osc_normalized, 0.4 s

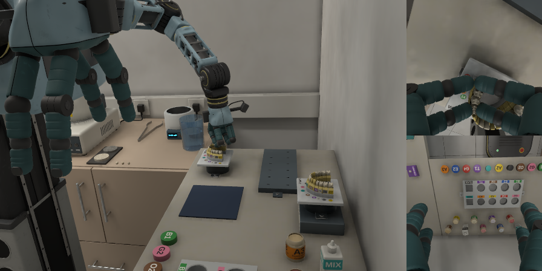R 341 -359 375, 0 0 -100, 0 100 0, 112, tips 19 -66 131, 19 66 131, -19 66 131, -19 -66 131. L 336 333 58, 4 2 -100, 46 -89 0, 0, tips 19 8 108, 19 -8 108, -19 -10 109, -19 10 109. Base. Camera 541 -655 489, -24 90 -36, 97 23 -8

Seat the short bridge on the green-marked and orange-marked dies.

[0.000, 0.000, 0.000, 0.000, 0.000, 0.000, -1.00, 0.000, 0.000, 0.000, 0.000, 0.000, 0.000, 0.000, 0.000, 0.000, 0.000, 0.000, 0.000, 0.000, 0.000, 0.000, 0.000, 0.000, 0.000, 0.78, 0.000, 0.046, 0.007, 0.000, -0.046, 0.007, 0.000, -0.039, 0.005, 0.000, 0.039, 0.005, 0.000, 0.000, 0.000]
